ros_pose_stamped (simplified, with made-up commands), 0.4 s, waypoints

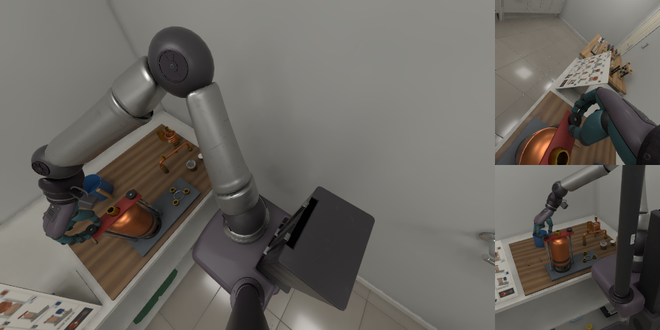R 405 287 1027, 0 0 -100, -5 100 0, 22, tips 14 28 124, 24 65 125, 6 64 124, -10 40 59, -21 39 54. Base. Camera -17 98 1549, 30 -42 -86, -81 -58 0
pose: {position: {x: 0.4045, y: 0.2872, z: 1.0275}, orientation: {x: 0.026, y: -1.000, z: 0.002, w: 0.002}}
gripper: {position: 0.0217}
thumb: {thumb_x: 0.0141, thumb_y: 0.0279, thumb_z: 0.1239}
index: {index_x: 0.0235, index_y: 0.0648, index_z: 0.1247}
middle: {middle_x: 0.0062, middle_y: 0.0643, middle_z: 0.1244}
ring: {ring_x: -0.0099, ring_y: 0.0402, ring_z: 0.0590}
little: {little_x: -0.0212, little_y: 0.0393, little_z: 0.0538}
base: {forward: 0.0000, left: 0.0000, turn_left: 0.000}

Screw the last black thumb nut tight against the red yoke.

pose: {position: {x: 0.4037, y: 0.2867, z: 1.0275}, orientation: {x: -0.342, y: -0.940, z: 0.002, w: 0.000}}
gripper: {position: 0.0067}
thumb: {thumb_x: 0.0184, thumb_y: 0.0541, thumb_z: 0.1147}
index: {index_x: 0.0215, index_y: 0.0528, index_z: 0.1207}
middle: {middle_x: 0.0058, middle_y: 0.0532, middle_z: 0.1200}
ring: {ring_x: -0.0100, ring_y: 0.0410, ring_z: 0.0576}
little: {little_x: -0.0212, little_y: 0.0403, little_z: 0.0518}
